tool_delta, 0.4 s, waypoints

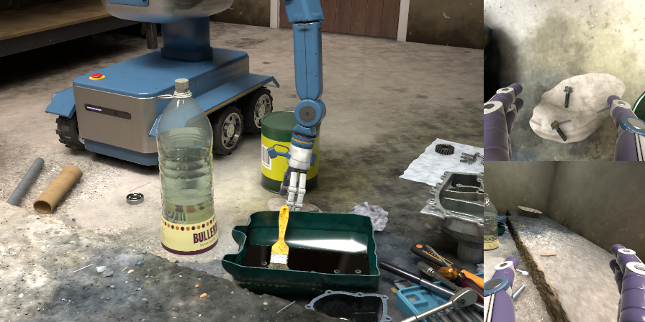R -821 343 1587, 31 10 -95, -89 -32 -33, 126, tips 0 -75 146, 12 74 147, -12 74 147. L 112 701 1373, -22 97 -13, -10 11 99, 122, tips 0 71 147, 12 -67 148, -12 -68 148. Camera 748, 0 40 92, 100 1 0

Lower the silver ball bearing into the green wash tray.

R500500500500500500500 L511503500498504501496t500495499i500503499m500504499
